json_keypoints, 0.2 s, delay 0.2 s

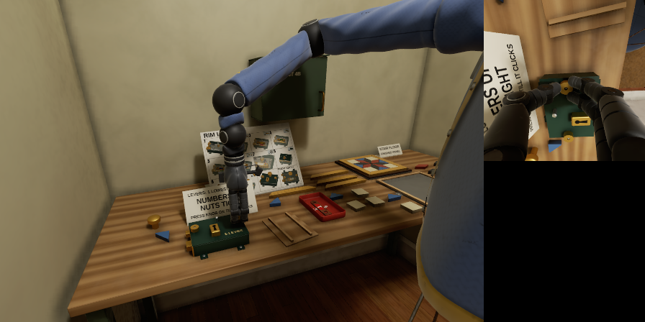R 640 -35 65, 1 0 -100, -80 60 -1, 10, tips 0 -17 175, 15 16 177, -15 15 177. Base. Camera 160 427 484, 66 -68 -34, -73 -68 -5
{"arm": {"points": [639.0, -34.3, 184.5, 652.0, -43.8, 64.6, 627.8, -25.5, 64.4], "thumb": [0.0, -17.3, 175.3], "index": [15.2, 15.5, 177.2], "middle": [-15.2, 15.5, 177.0]}, "base": [0.0, 0.0, 0.000]}

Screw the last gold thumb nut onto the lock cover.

{"arm": {"points": [635.9, -35.8, 183.9, 638.2, -46.5, 64.0, 634.7, -26.7, 63.8], "thumb": [0.0, 5.6, 164.1], "index": [15.2, -2.3, 169.6], "middle": [-15.2, -2.5, 169.4]}}
